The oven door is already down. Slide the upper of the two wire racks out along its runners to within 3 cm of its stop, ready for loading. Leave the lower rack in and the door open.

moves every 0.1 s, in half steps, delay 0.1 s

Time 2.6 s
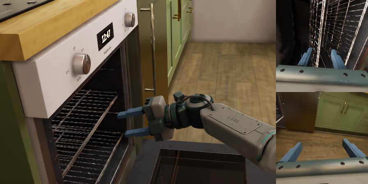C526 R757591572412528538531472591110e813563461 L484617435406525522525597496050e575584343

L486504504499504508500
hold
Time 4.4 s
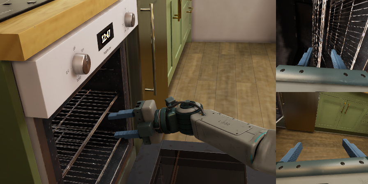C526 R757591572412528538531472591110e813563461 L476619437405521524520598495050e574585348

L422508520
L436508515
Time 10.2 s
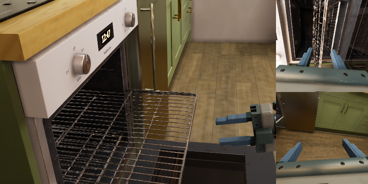C526 R757591572412528538531472591110e813563461 L546616419405521524520598495050e624592320

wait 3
L499502497
hold
hold
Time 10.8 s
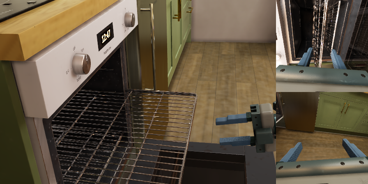C526 R757591572412528538531472591110e813563461 L546616419405521524520598495050e624592320

hold
hold
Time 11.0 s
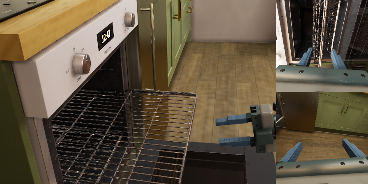C526 R757591572412528538531472591110e813563461 L546616419405521524520598495050e624592320

hold
L500498500
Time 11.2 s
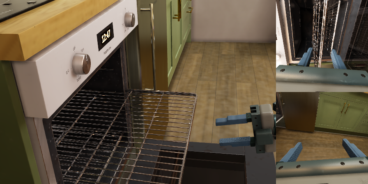C526 R758591572412528538531472591110e813563461 L546616419405521524520598495050e624592320

hold
hold
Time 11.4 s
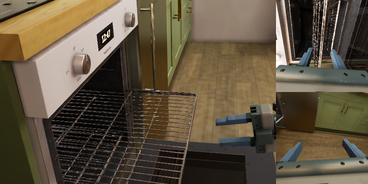C526 R758591572412528538531472591110e813563461 L546616419405521524520598495050e624592320

hold
hold
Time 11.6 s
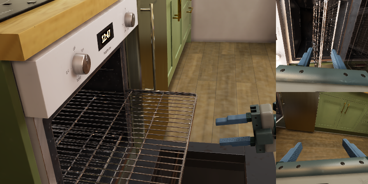C526 R758591572412528538531472591110e813563461 L546616419405521524520598495050e625592321

done
